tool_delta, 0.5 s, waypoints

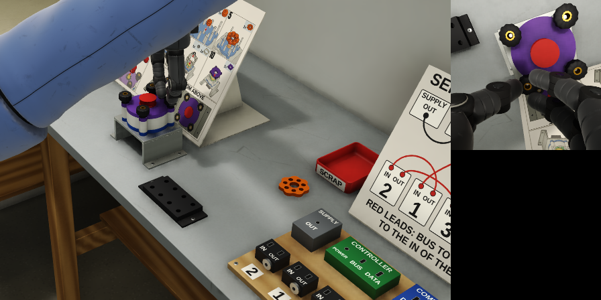R -69 698 1217, 0 100 1, -29 -1 96, 6, tips 0 -15 176, 15 13 178, -15 13 178. Camera 832, 3 56 83, 100 -5 0

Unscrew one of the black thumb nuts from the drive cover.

R498501502500500394494t500505498i500496499m500495498
